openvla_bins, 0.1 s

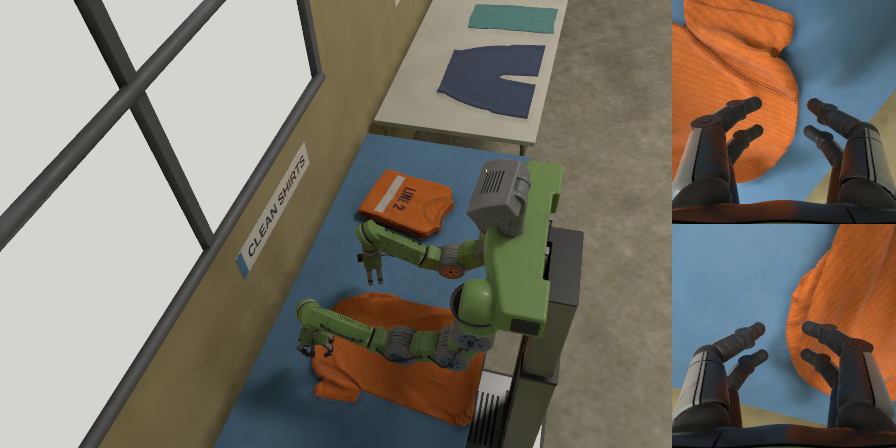R 146 194 2146, 13 64 76, 8 75 -65, 40, tips 18 -28 146, 18 28 146, -18 28 146, -18 -28 146. L -66 439 1976, 7 63 78, -100 0 9, 50, tips 18 33 146, 18 -33 147, -18 -33 146, -18 33 147. Base. Camera 2710, -13 -64 -76

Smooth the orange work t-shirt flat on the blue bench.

127 133 133 128 129 129 81 128 128 128 128 128 128 128 128 128 128 128 128 126 131 135 127 128 127 101 128 128 128 128 128 128 128 128 128 128 128 128 128 128 128
